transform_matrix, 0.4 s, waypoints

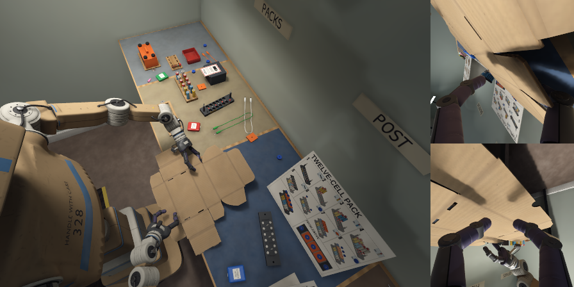R 314 -56 884, 47 58 -67, -77 64 0, 32, tips 0 -25 146, 0 24 147. L 512 95 909, 16 -87 -47, 66 45 -60, 50, tips 0 34 146, 0 -33 147. Base. Camera 382 -319 1869, 24 44 -86, 90 -43 3
right matrix: -0.423 -0.772 0.474 0.314 -0.515 0.636 0.575 -0.056 -0.745 -0.001 -0.667 0.884; gripper: 0.032; thumb: 0.000 -0.025 0.146; index: 0.000 0.024 0.147
left matrix: -0.730 0.664 0.162 0.512 0.212 0.445 -0.870 0.095 -0.649 -0.601 -0.466 0.909; gripper: 0.050; thumb: 0.000 0.034 0.146; index: 0.000 -0.033 0.147
base: 0.000 0.000 0.000

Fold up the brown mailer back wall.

right matrix: -0.521 -0.555 0.649 0.371 -0.343 0.832 0.436 0.000 -0.782 0.004 -0.624 0.895; gripper: 0.033; thumb: 0.000 -0.024 0.147
left matrix: -0.730 0.664 0.162 0.512 0.212 0.446 -0.870 0.096 -0.649 -0.601 -0.466 0.909
base: 0.000 -0.001 0.000
